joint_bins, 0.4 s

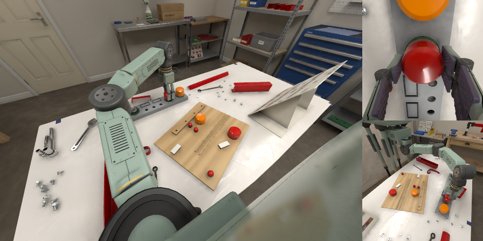R joints -7 100 87 63 82 97 31, 808 -269 64, 0 0 -100, -100 -5 0, 55. Torso joints 577. Base. Head -29 48. Camera 225 -38 505, 59 -32 -74, -48 -88 0

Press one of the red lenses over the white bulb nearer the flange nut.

128 124 131 130 130 124 128 97 128 128 128 128 128 128
